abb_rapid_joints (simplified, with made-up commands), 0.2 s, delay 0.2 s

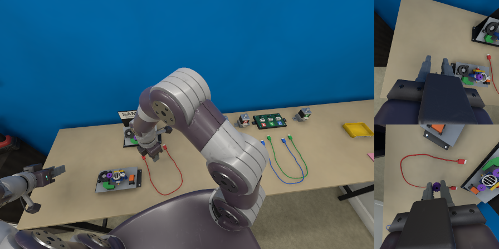R joints -31 17 29 103 0 32 -82, 363 -9 125, -1 -1 -100, 92 39 -1, 21. L joints 42 0 57 93 77 34 -124, 430 361 152, 60 -19 -78, -26 -97 4, 29. Torso joints 781. Base. Camera 12 -26 769, 57 -22 -79, -37 -93 0
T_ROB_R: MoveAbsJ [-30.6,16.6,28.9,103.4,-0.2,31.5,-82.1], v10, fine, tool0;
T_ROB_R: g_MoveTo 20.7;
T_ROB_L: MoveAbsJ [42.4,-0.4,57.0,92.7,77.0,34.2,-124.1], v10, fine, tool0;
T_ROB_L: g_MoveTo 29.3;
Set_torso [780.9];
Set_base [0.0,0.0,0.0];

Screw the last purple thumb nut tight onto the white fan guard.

T_ROB_R: MoveAbsJ [-36.8,22.6,26.0,95.3,0.7,36.4,-119.4], v200, fine, tool0;
T_ROB_R: g_MoveTo 0.0;
T_ROB_L: MoveAbsJ [42.4,-0.3,57.0,92.6,77.0,34.2,-124.1], v10, fine, tool0;
